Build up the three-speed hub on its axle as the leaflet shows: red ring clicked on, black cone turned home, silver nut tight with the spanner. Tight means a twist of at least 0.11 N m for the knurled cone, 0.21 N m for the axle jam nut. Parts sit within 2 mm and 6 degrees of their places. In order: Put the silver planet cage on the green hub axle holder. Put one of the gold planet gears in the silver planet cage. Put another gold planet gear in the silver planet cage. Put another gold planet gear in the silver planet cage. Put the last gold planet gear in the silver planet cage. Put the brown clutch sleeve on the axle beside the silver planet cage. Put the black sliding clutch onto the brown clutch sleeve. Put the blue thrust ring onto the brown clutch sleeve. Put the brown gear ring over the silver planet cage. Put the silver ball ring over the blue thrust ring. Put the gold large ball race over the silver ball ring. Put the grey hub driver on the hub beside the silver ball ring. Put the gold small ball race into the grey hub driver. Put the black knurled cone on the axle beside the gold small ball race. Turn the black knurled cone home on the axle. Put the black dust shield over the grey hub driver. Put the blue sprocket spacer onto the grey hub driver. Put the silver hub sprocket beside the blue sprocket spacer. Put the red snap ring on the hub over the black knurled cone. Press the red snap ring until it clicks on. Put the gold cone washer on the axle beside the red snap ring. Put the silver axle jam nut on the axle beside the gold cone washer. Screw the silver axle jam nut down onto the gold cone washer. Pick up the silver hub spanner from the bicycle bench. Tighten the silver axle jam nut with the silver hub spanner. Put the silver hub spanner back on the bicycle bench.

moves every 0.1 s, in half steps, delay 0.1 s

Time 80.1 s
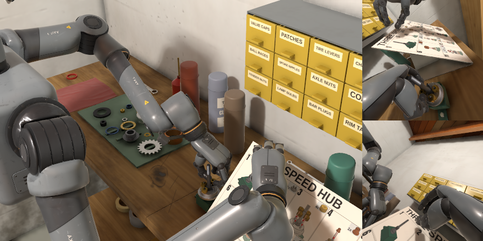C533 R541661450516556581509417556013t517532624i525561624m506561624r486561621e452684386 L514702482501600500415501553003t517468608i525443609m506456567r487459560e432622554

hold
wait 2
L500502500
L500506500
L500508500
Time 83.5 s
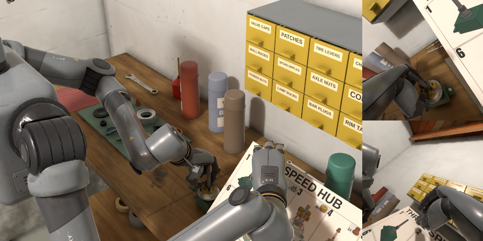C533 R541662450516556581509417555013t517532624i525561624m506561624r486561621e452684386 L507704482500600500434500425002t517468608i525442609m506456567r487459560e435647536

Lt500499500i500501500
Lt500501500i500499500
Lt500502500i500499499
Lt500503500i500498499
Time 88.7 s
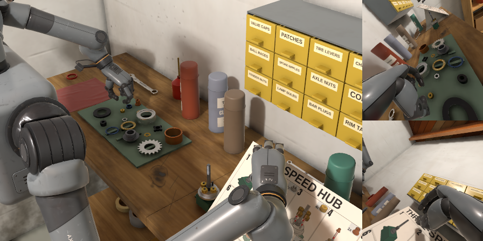C533 R541661450516556581509417556013t517532624i525561624m506561624r486561621e452684386 L439706601501600500411500545012t517473608i526434609m506456575r487460567e356608576

hold
hold
L503514500
L504528499
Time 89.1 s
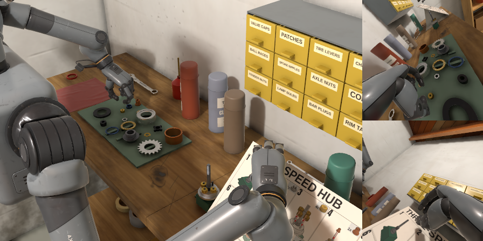C533 R541661450516556581509417556013t517532624i525561624m506561624r486561621e452684386 L439706600500600500411500545012t517473608i526434609m506456575r487460567e356609576

L503534500
L500534500
L500528500
L500522500
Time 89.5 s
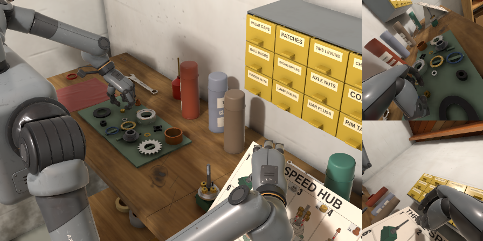C533 R541662450516556581509417556013t517532624i525561624m506561624r486561621e452684386 L439713600500600500411500545012t517473608i526434609m506456575r487460567e358612577

L500516500
L500512500
L499508499
hold
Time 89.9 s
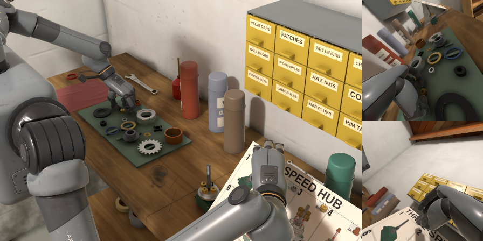C533 R541661450516556581509417556013t517532624i525561624m506561624r486561621e452684386 L439717600501600500411500545012t517473607i526434609m506456575r487460567e360615578

hold
L500500500
L499498499
L497498500
L497498500
L497500500
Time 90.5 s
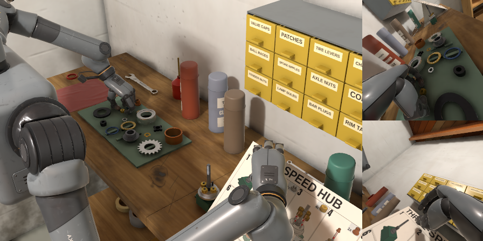C533 R541662450516556581509417556013t517532624i525561624m506561624r486561621e452684386 L439717600500600500411500545012t517473607i526434609m506456575r487460567e359614578

hold
hold
Lt500497500i500502500
L500500500t500495500i499505500
hold
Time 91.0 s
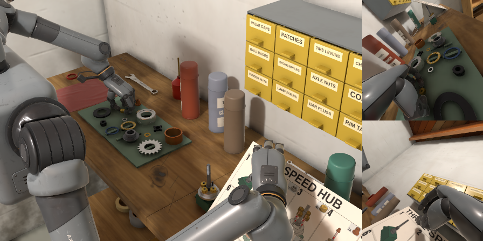C533 R541661450516556581509417556013t517532624i525561624m506561624r486561621e452684386 L439717600500600500411500545010t517472607i526435609m506456575r487460567e359614578

Li499505500
Li499505500
Lt500499500i499505500
Lt500503500i500501500
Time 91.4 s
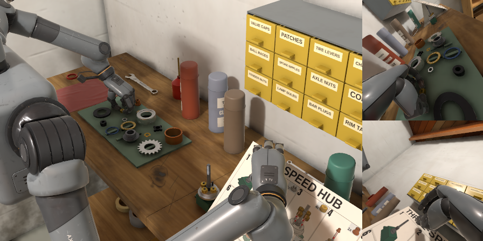C533 R541661450516556581509417556013t517532624i525561624m506561624r486561621e452684386 L439717600501600500411500545004t517469608i525441609m506456575r487460567e359614578

Lt501500499i500501499m500500498r500500498
Lm500500497r500500497
Lt501497499i500503498
Li500503499m500500497r500500497
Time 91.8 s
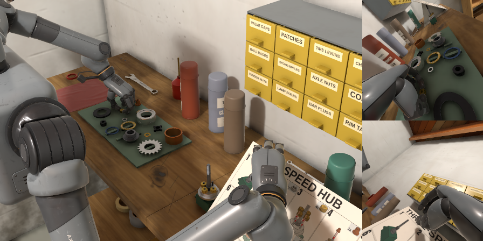C533 R541661450516556581509417556013t517532624i525561624m506561624r486561621e452684386 L439717600500600500411500545004t518470607i525442609m506456573r487460565e359614578

Lm500500497r500500497
Lt500498500m500500497
Lm500500497r500499498
L500492500m500500499
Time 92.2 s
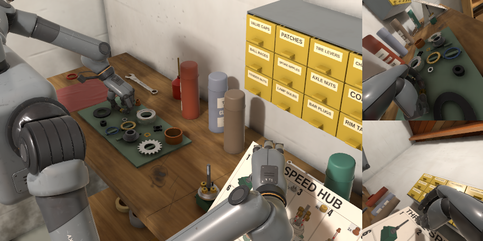C533 R541661450516556581509417556013t517532624i525561624m506561624r486561621e452684386 L439717600501600500411500545003t517469607i525442609m506456569r487460561e359614578

L500480500
L500470500
L500460497
L503450494e489470494
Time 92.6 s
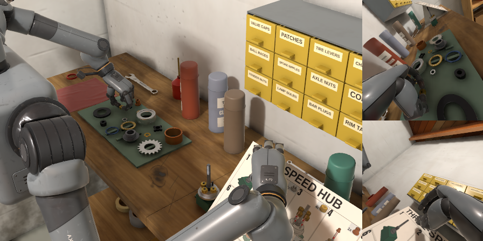C533 R541661450516556581509417556013t517532624i525561624m506561624r486561621e452684386 L439712600500600500411500545003t517469607i525443609m506456569r487459561e358612577

L508442486
L521446467
L535458448499502501500
L548468429500504500500
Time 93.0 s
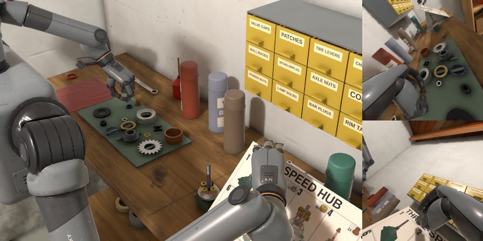C533 R541661450516556581509417556013t517532624i525561624m506561624r486561621e452684386 L442701595500600500411500545003t517469608i525443609m506456569r487459561e355606576

L556476415499504499500
L559480409e521488504
L559480409500504500500
L559478409
